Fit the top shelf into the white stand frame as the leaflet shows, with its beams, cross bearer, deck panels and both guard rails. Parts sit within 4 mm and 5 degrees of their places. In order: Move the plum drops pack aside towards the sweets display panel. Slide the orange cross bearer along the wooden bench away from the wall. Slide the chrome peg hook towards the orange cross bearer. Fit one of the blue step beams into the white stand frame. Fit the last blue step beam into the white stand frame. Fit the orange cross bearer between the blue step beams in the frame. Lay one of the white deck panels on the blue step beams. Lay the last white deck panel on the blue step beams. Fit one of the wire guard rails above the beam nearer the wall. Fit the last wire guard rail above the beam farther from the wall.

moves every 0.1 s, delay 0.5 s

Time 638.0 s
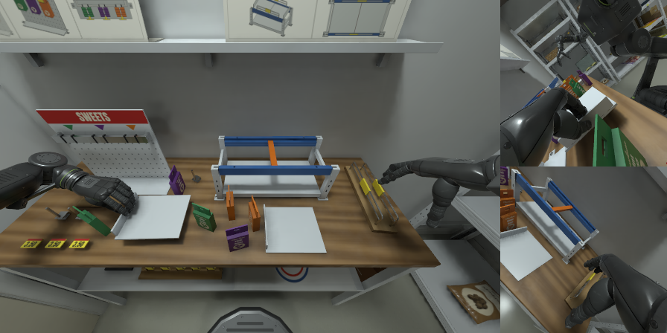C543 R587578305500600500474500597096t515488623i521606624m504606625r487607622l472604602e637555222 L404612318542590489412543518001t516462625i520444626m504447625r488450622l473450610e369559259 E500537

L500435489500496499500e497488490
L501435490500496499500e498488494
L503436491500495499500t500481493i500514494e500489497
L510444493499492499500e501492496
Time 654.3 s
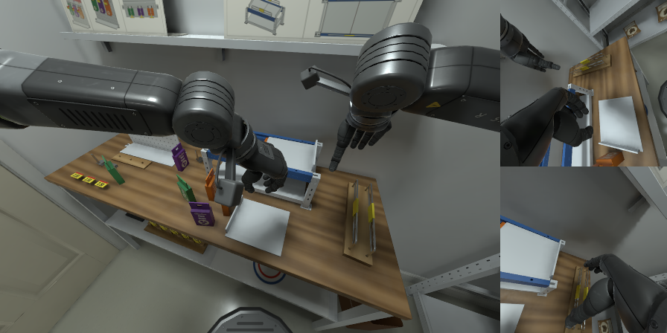C543 R554563327500600500564500577096t515488623i521606624m504606625r487607622l472604602e610525279 L505575310486597520403490480024t515473624i521434625m504434625r487433622l472431609e410515290 E500537

hold
L495503500500504501500
L489509501500510503500
L481521502501517505500
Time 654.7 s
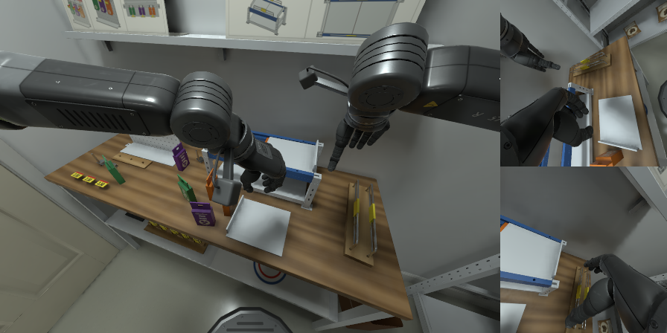C543 R554563327501600500564500577096t515488623i521606624m504606625r487607622l472604602e611525279 L505575310486597520403490480024t515473624i521434625m504434625r487433622l472431609e411515290 E500537

L474531502502522506500
L470539502502525507500e481530503
L470543502503526507500e482528501
L471545502504527507500
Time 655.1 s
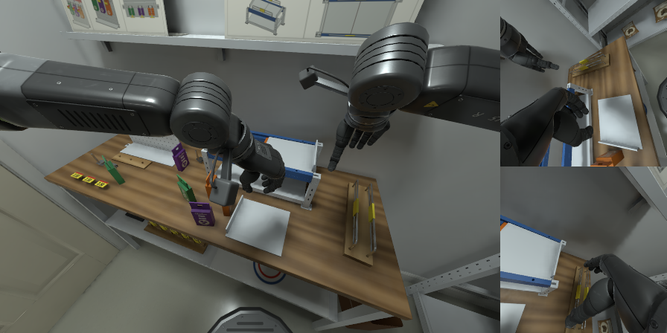C543 R554563327500600500564500577096t515488623i521606624m504606625r487607622l472604602e610525279 L504576311486597521402489484024t515473624i521434625m504434625r487433622l472431609e410515290 E500537

L474545503505527507500
L479543503505522506500
L486538501503515504500
L493523500502508502500
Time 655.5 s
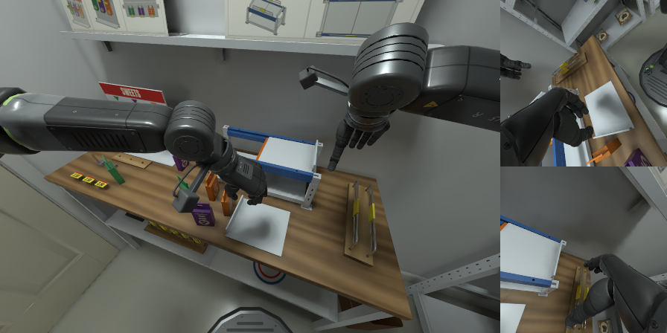C543 R554563327500600500564500577096t515488623i521606624m504606625r487607622l472604602e610525279 L494589312485595528403480514024t515473624i521434625m504434625r487433622l472431609e403526291 E500537

hold
hold
hold
L500499499
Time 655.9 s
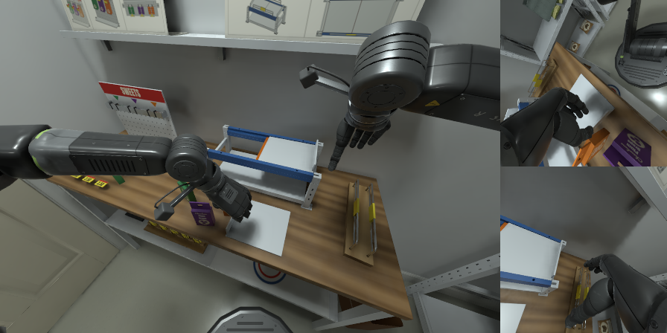C543 R554563327500600500564500577096t515488623i521606624m504606625r487607622l472604602e611525279 L484607314488592538414471543024t515473624i521434625m504434625r487433622l472431609e398537292 E500537

L500500499
L500506499
L500514499e501505502
L499523499e501510503
L499527499500500499500t500498500i500502500m500502500r500503500l500503500e504513504
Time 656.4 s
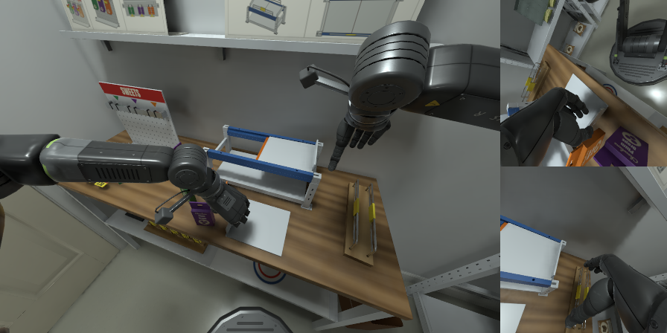C543 R554563327500600500564500577096t515488623i521606624m504606625r487607622l472604602e610525279 L483611314488591539417469547024t515473624i521434625m504434625r487433622l472431609e397541292 E500537

L500523499t500497500i500501500m500501500
L500514499t500492498i500504499m500502499
L500505499t500499500i500501500m500500501
Lt500495499i500503499m500501500
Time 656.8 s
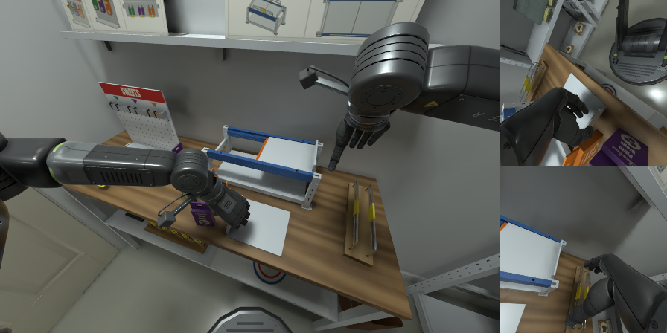C543 R554563327501600500564500577096t515488623i521606624m504606625r487607622l472604602e610525279 L483615314488591539417469546024t515473624i521434625m504434625r487433622l472431609e398542293 E500537

Lt500502501i500500501
Lt500498501i500503501m500505500r500505500l500505500
Li500503501
Lt500496500i500506499m500505500r500505500l500506500
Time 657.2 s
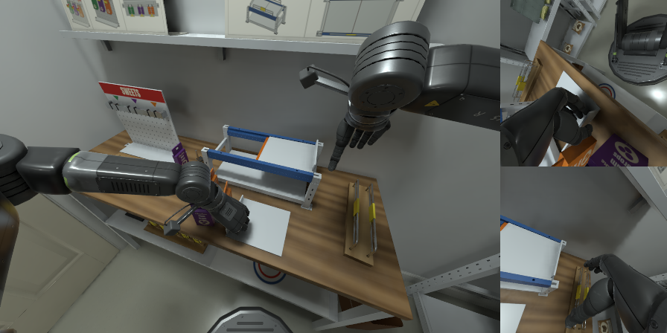C543 R554563327500600500564500577096t515488623i521606624m504606625r487607622l472604602e610525279 L483623314489591539417470546017t515468623i521437625m504436625r487436622l473434609e398546294 E500537

Lt500495500i500507500m500505500r500505500l500506500
Lt500495500i500506500m500505500r500505500l500506500
Lt500496500i500499500m500505500r500505500l500506500
Lt499500500m500505500r500505500
Lt500496499i500506499m500500499r500506500l500505500
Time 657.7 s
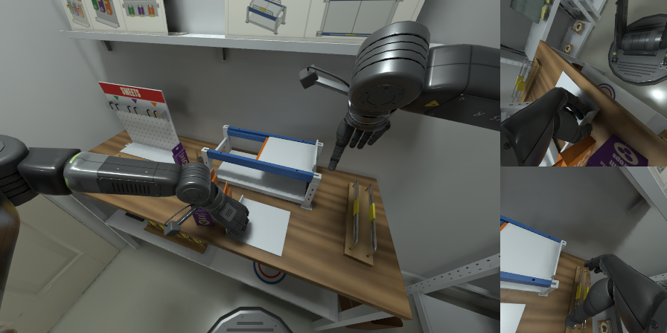C543 R554563327500600500564500577096t515488623i521606624m504606625r487607622l472604602e610525279 L483623314489591539417470547013t515467624i521439626m504439625r487440622l472438609e398547294 E500537

Lt501489497i500510498m500501499
Lt502483494i499513496m500503498
Lt502481492i499512495
Lt501481493i499513496m500503499r500501500l500501500
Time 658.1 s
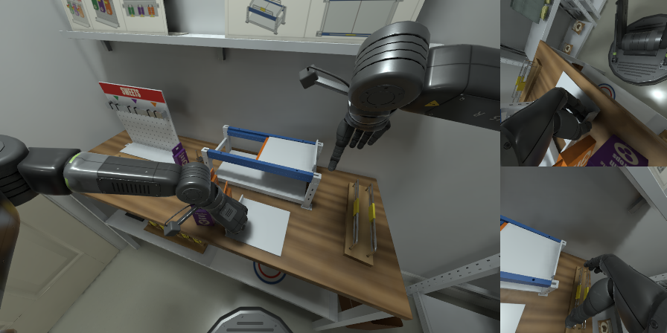C543 R554563327500600500564500577096t515488623i521606624m504606625r487607622l472604602e610525279 L484623314489591539417470547005t515464625i521444626m504444625r487445622l472444609e398547294 E500537

Li499513495
hold
hold
L503500498
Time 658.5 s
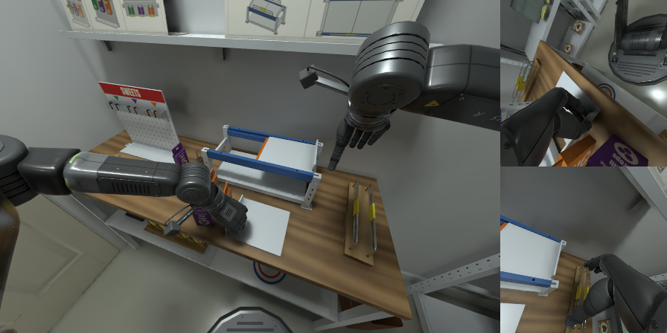C543 R554563327500600500564500577096t515488623i521606624m504606625r487607622l472604602e610525279 L483623314489591539417470546001t516462624i521444626m504448624r487451622l472450609e398546294 E500537

L508499496
L516499493
L522499492
L524499491
L524499491
L524499490e524497511
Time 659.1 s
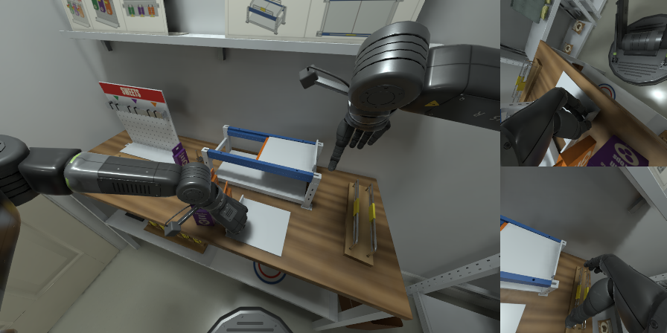C543 R554563327501600500564500577096t515488623i521606624m504606625r487607622l472604602e611525279 L484623314489591539417470546000t515462625i521445626m504448624r487452622l472450610e399547294 E500537

L523499490
L518499492
L513499494
L506499497
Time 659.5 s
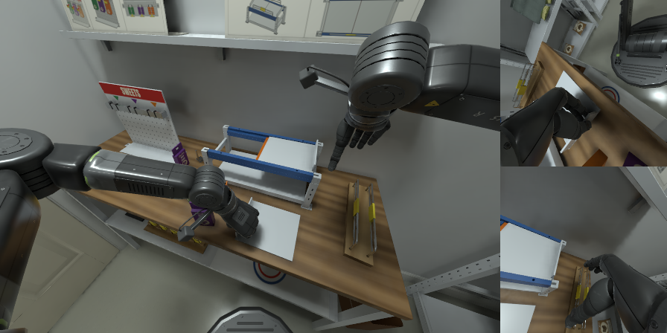C543 R554563327501600500564500577096t515488623i521606624m504606625r487607622l472604602e610525279 L493623311489591539417470546000t515462625i521445626m504448624r487452622l472450610e405547298 E500537

hold
hold
Lt501486495i500510497m500502499
Lt500495499i500503499m500501500
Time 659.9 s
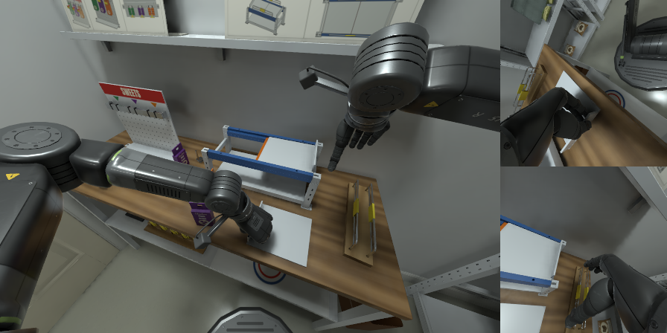C543 R554563327500600500564500577096t515488623i521606624m504606625r487607622l472604602e610525279 L501624307489591539417470547000t515462625i521445626m504448624r487452622l472450610e414546302 E500537

Lt500501500i499500500m500499500r500499500l500499500
Lt500501500i499499500r500498500l500498500
Lt500501500i500498500m500498500r500497500l500497500
Lt500502500i500498500m500497500r500497500l500497500
Lt500505499i500494499m500494500r500493500l499493500
Lt500510499i500490499m500488500r500488500l500483500
Lr500483501l500485500
Lt500505500i501495500m500493501r500489500
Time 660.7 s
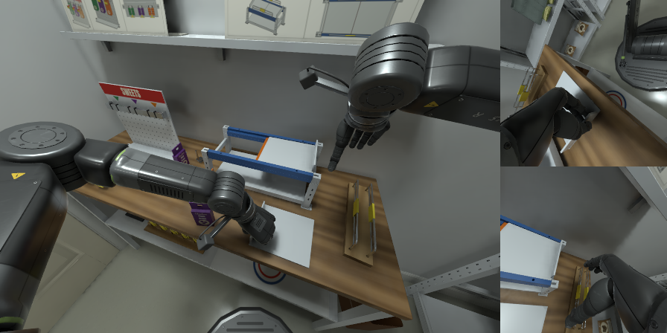C543 R554563327500600500564500577096t515488623i521606624m504606625r487607622l472604602e610525279 L502623307489591539417470547004t515464625i520443627m504447625r487451622l473450609e415546303 E500537

Ll500496500
hold
L500498499
L500492499
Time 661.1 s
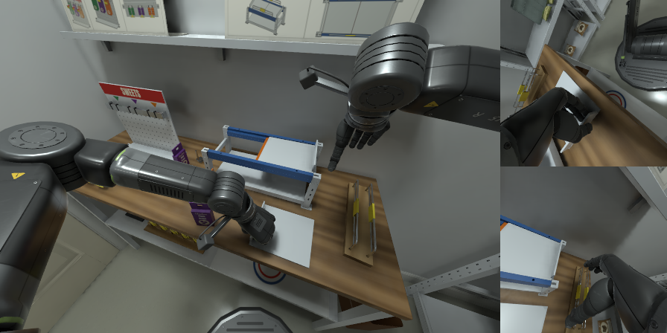C543 R554563327500600500564500577096t515488623i521606624m504606625r487607622l472604602e610525279 L502624307489591539417470547015t515469624i520437626m504440625r487443622l472441610e416546303 E500537

L499485500500498500500
L499478501499494501500
L501475501498488501500
L502479502497480501500
